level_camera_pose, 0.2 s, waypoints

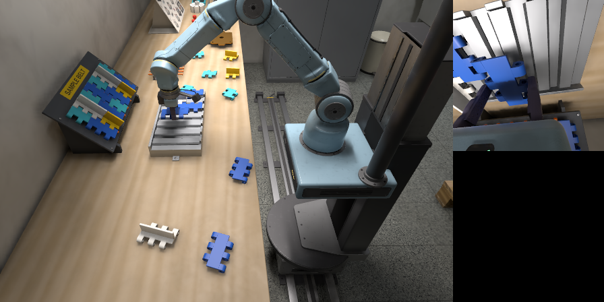R -195 644 877, 1 100 -1, 4 -1 -100, 65. Base. Camera 738, -1 68 73, 100 1 0
R451661469501600499504499400065 B500500500

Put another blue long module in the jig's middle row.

R447663477501600499503499400059
